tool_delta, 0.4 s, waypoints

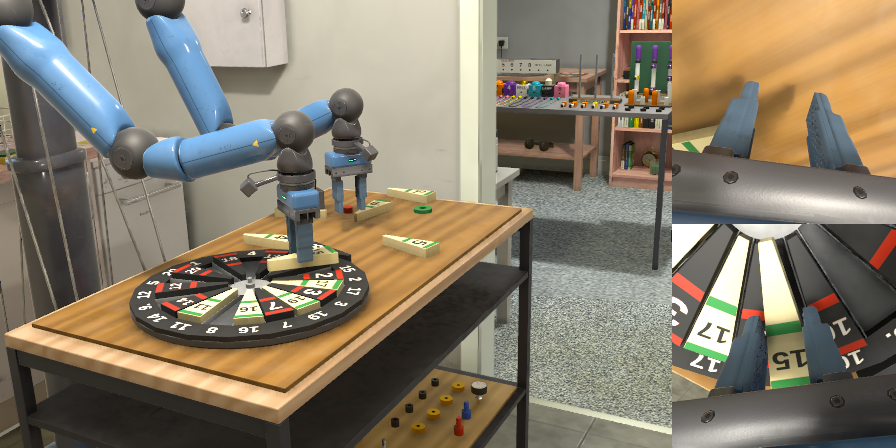R -87 486 1443, 0 100 0, -39 0 92, 32. L 8 498 1789, 0 100 -1, -93 -1 -37, 42. Base. Camera 569, -1 29 96, 100 5 0

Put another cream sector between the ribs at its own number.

R493506508500499499494 L435417500501499479500 B500500500
